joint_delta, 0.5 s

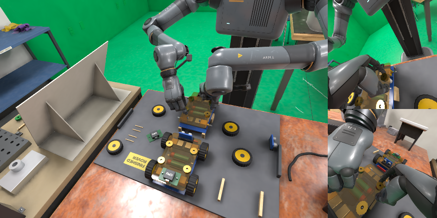R joints 28 58 -42 121 54 -57 41, 531 -104 82, -15 26 -95, 92 40 -3, 15, tips 17 26 124, 26 71 126, 6 44 75, -13 40 67. L joints 68 37 -66 92 115 -83 -81, 464 -14 83, -3 -2 -100, 81 59 -4, 15, tips 17 -26 123, 26 -71 125, 6 -44 75, -13 -40 66. Torso joints 593. Camera 992 161 595, -56 -45 -69, -53 84 -12

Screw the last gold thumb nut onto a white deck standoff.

R524476489470500492496495t500500500i499490498m500500500r500500500 L492506501533491511522496t500500500i499510498m500500500r500500500
